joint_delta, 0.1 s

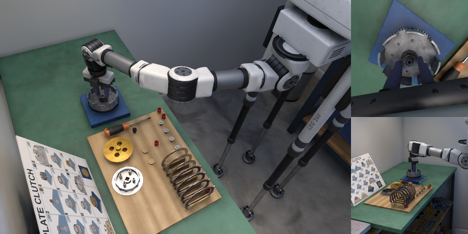R joints 6 95 101 62 81 82 71, 767 -390 92, 1 0 -100, -67 74 -1, 33. Torso joints 671. Base. Camera 932 410 933, -35 -52 -78, -87 49 7

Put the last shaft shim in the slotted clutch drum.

R501490506499506490500467 B500500500
